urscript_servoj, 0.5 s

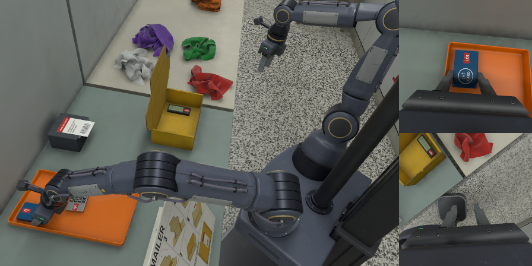R joints -10 6 -3 102 -21 71 10, 408 -244 288, 7 0 -100, 4 -100 0, 40. L joints 40 56 5 56 -31 27 12, 602 620 21, 42 28 -86, 55 -84 0, 58. Torso joints 543. Base. Camera -7 715 958, 39 -56 -73, -74 -66 11
servoj([-0.1683, 0.1072, -0.0537, 1.7837, -0.3659, 1.2395, 0.1770]) # right
rq_move(162) # right
servoj([0.7065, 0.9861, 0.0812, 0.9804, -0.5367, 0.4696, 0.2052]) # left
rq_move(121) # left
set_torso([0.543])
set_base([0.000, 0.000, 0.0000])

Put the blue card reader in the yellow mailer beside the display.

servoj([-0.1680, 0.1068, -0.0539, 1.7855, -0.3662, 1.2377, 0.1772]) # right
servoj([0.7050, 0.9149, 0.1164, 1.0104, -0.5648, 0.5219, 0.2229]) # left
rq_move(167) # left
set_base([0.000, 0.000, -0.0003])
